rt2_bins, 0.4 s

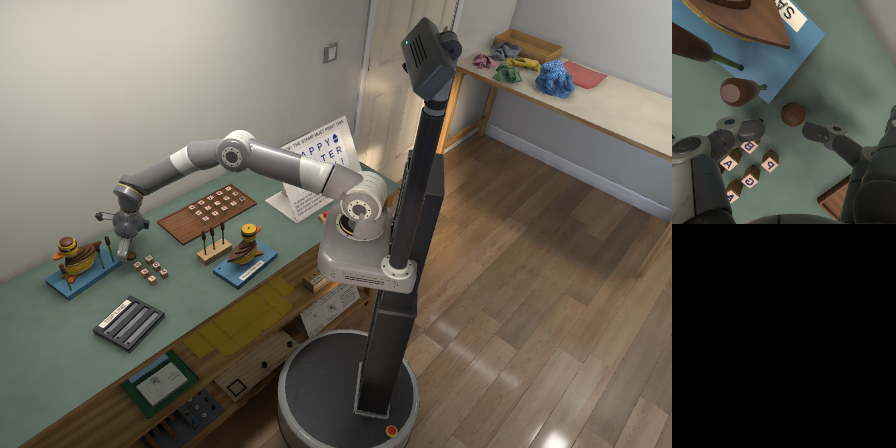R 851 -10 879, 23 2 -97, 19 -98 3, 42, tips 0 -34 158, 30 125 157, 0 31 160, -30 123 158. Base. Camera 59 1168 2202, 5 -74 -67, -99 -14 8

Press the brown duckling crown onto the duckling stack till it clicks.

0 130 121 121 128 128 128 184 128 128 128 128 128 128 128 128 128 128 128 128 128 128 128
